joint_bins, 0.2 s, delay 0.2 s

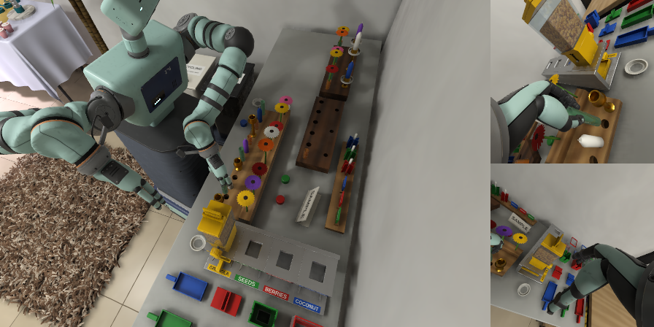R joints 44 126 -11 114 137 -75 52, 429 -367 392, -2 6 -100, 100 -2 -2, 81, tips 13 -10 103, 18 89 104, 3 90 105. L joints 122 13 -100 92 86 -71 118, 457 -164 145, 0 0 -100, -95 32 0, 12, tips 13 -26 104, 17 -49 105, 3 -52 105. Torso joints 193. Base. Camera 793 -448 898, -34 43 -84, 85 53 -7

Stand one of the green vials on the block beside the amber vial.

127 128 129 128 128 128 128 255 128 128 128 128 128 128 128 128 128 131 145 136 125 141 126 103 0 128 126 128 128 129 127 128 129 128 128 128 128 128
